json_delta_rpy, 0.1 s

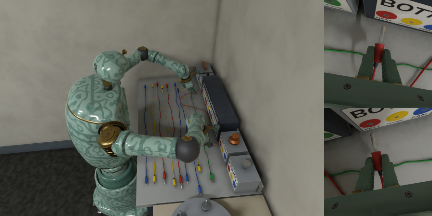R 565 -182 50, 39 -7 -92, -17 -99 0, 15. L 638 271 51, 39 -6 -92, -15 -99 0, 15. Base. Camera 217 -813 989, 12 72 -68, 97 -23 -7

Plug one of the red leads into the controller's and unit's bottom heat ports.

{"right": {"position": {"x": 2.7, "y": -1.0, "z": 0.1}, "grip": 0.00}, "left": {"position": {"x": 3.4, "y": -0.3, "z": 0.4}, "grip": 0.00}}
